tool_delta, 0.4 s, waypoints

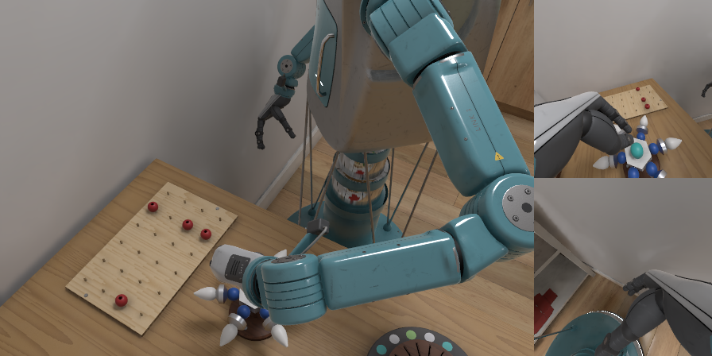R 29 1036 1094, 24 61 -75, -81 56 20, 96, tips 15 -12 123, 21 106 124, 4 106 125. L -25 673 414, 19 89 41, 94 -4 -35, 0, tips 14 -37 123, 19 -54 126, 6 -44 70. Base. Camera 1598, 0 74 67, 100 0 0

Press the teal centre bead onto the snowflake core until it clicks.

R500500500 L486477437500500500527t500518500i497479499m500500505 B500500500
